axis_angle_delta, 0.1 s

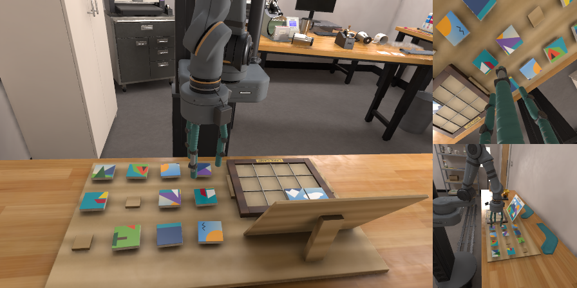R 418 -60 72, 0 1 -100, 3 -100 -1, 72. Base. Camera 931 -130 483, -81 16 -56, 14 99 8

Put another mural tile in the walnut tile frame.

position: -1.7 -4.7 -0.5; rotation: -0.73 0.04 0.68 0.8
